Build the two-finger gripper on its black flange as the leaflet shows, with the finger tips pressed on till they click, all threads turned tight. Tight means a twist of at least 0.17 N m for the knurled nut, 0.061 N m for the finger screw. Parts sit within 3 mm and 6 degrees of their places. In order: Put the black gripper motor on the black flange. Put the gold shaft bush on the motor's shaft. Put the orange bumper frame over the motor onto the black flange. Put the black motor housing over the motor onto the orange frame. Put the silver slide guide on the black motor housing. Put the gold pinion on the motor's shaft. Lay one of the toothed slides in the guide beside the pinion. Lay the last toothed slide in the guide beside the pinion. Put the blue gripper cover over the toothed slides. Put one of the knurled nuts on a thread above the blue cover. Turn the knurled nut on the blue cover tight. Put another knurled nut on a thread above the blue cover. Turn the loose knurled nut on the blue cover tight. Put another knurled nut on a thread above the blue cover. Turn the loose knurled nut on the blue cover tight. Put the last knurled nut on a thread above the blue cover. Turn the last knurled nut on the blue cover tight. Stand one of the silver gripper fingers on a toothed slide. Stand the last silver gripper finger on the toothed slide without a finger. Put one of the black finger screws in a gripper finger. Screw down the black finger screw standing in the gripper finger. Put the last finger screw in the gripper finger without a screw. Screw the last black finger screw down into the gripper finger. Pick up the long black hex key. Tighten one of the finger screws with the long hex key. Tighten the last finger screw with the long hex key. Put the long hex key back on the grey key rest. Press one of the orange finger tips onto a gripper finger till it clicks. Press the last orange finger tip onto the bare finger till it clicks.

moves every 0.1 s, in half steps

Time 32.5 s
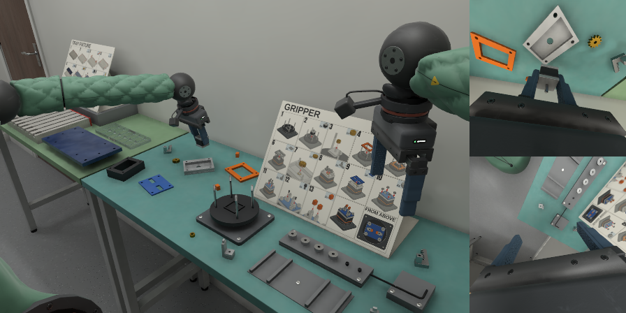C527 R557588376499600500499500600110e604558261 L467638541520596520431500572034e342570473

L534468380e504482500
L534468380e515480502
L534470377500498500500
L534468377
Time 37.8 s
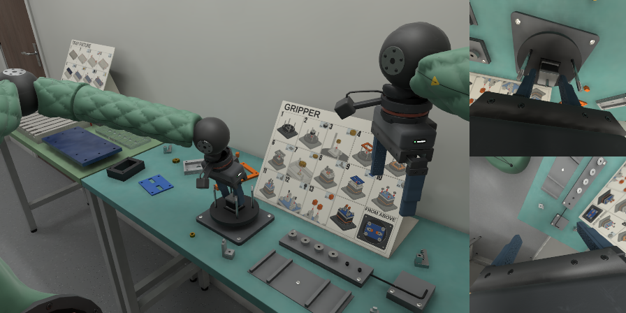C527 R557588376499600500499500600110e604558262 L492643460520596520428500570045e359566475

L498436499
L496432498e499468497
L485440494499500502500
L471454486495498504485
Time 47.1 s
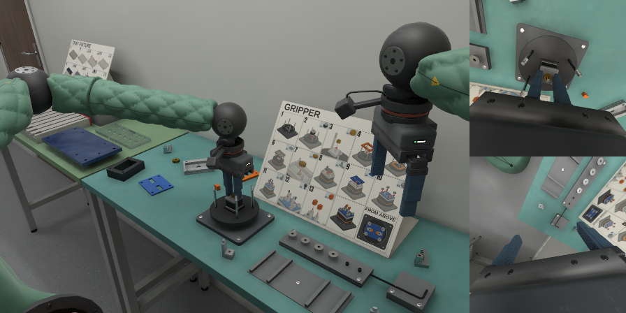C527 R557588376499600500499500600110e604558262 L492642460500600500428500569021e367565475

L498482499e514492499
L498468499
L496456498
L496448503500504500500
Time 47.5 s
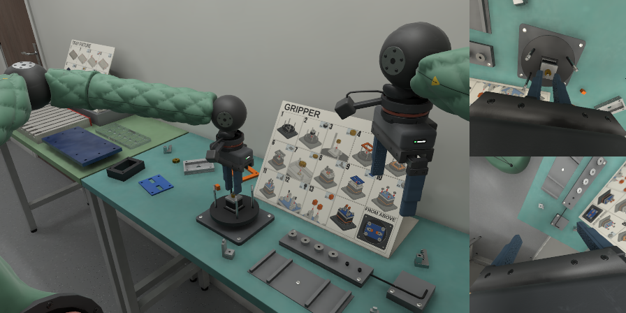C527 R557588376499600500499500600110e604557262 L492637460500600501428500569021e367562475

L498446512500510500500
L501450528500520500540
L504462543500534500540e510492499
L505484557499550502540e513506501
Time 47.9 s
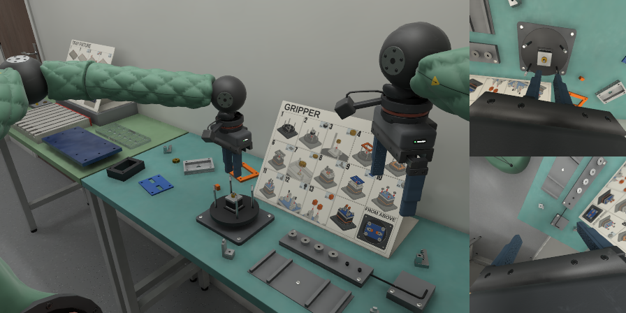C527 R557588376499600500499500600110e604557262 L492626466500600500440500580036e366558474

L505502574500562500540e515516502
L508514589500572500540
L508520601500582500500
L511524600501584498500e535536503
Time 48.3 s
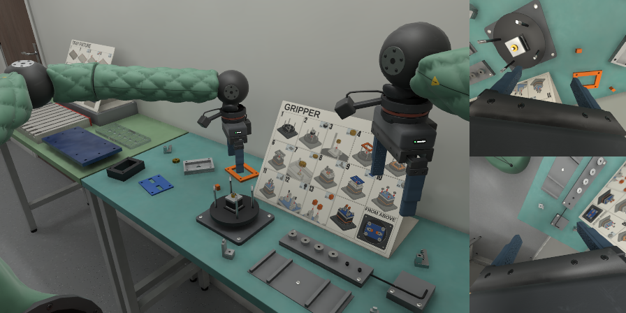C527 R557588376499600500499500600110e604558262 L494629484500600499488501599097e368562475

L510526602501586498500e536532501
L509526603503586499500e541530500
L509526603503586499500e547530498
L510526594501580498500e549534498
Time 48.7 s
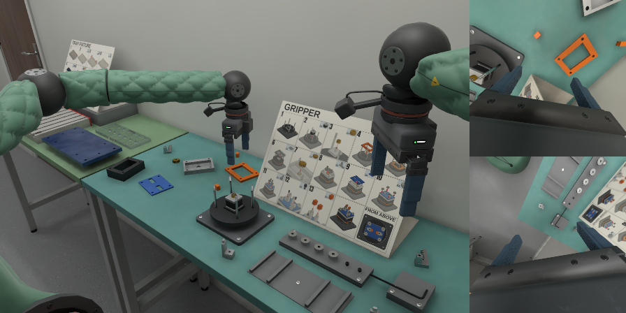C527 R557588376499600500499500600110e604558262 L497635507500600499551501586097e374568475

L508526584501570498500e552532497
L506530567503556499500
L503532552503542499500
L501530535503530499500
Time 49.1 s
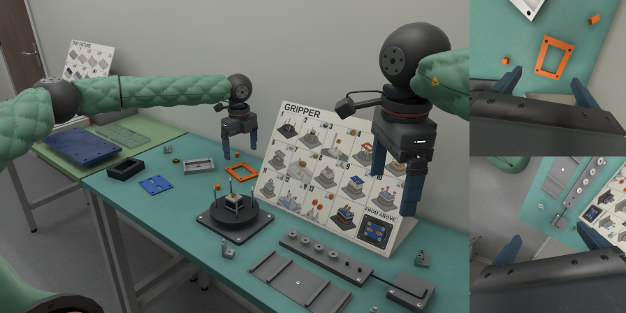C527 R557588376499600500499500600110e604558262 L498642523500600499582501557097e381573474

L498526515503514499500
L497522505500506500500
L497514501
L498508499
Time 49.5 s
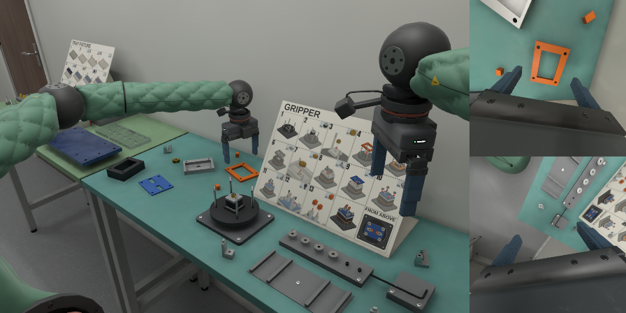C527 R557588376499600500499500600110e604558262 L499647525500600499586501550097e383576474

hold
hold
hold
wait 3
L496514498
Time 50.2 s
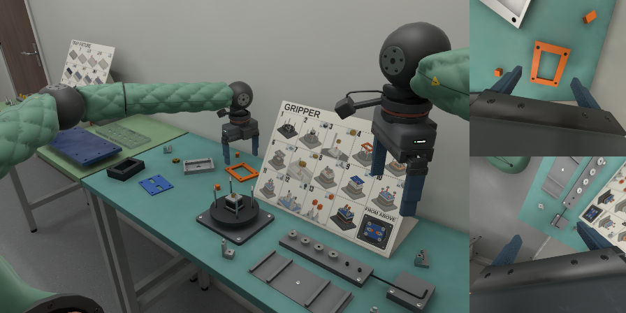C527 R557588376499600500499500600110e604558262 L499648525500600499586501550097e383577474

L496530498
L498542499501500498500e523526496
L498542499
L498536499
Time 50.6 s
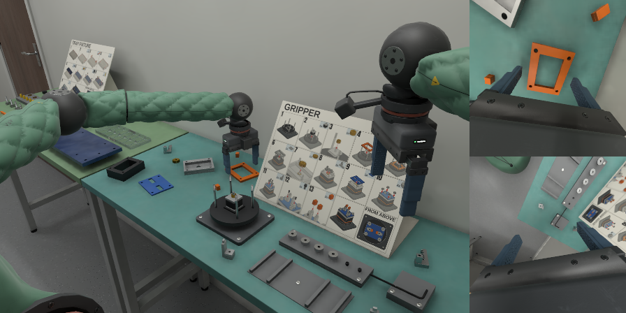C527 R557588376499600500499500600110e604558262 L499657525500600500586500550097e383580474

L496526498
L496514498
hold
hold
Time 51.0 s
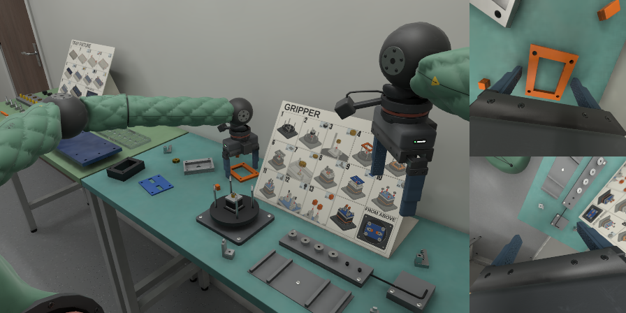C527 R557588376499600500499500600110e604558262 L499661525500600500586500550097e383583474

L498496499500500500460
L498496499500500500460
L498496499500500500460
L496496498500500500460
L496496498500500500490
L496496498500500500490
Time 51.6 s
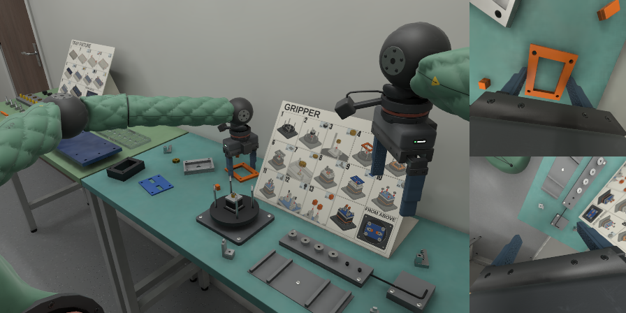C527 R557588376499600500499500600110e604558262 L499661525500600500586500551077e383583474

L498496499500500500490
hold
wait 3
L496490498
L496480498
